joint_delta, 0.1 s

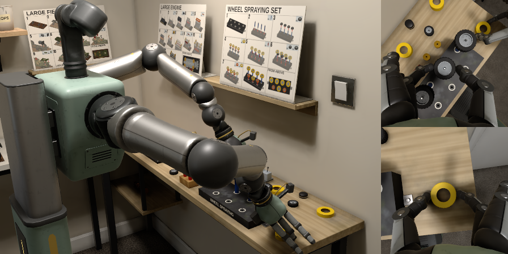R joints 110 90 -132 126 -45 -31 -149, 462 -429 18, 50 -7 -87, -13 -99 1, 51, tips 0 -38 145, 23 102 130, 0 31 147, -23 99 132. L joints 105 -6 -110 91 -45 -5 -141, 507 -227 113, 27 -43 -86, -87 -50 -2, 43, tips 0 32 145, 23 -90 139, 0 -29 146, -23 -91 138. Torso joints 681. Base. Camera -371 -1229 718, 52 80 -31, 83 -56 -5

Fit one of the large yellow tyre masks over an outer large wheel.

R497493496496501495503485t500504500i500495504m500495499r500498502 L500499500498500502499485t500498500i500499499m500503500r500500500 B500500500
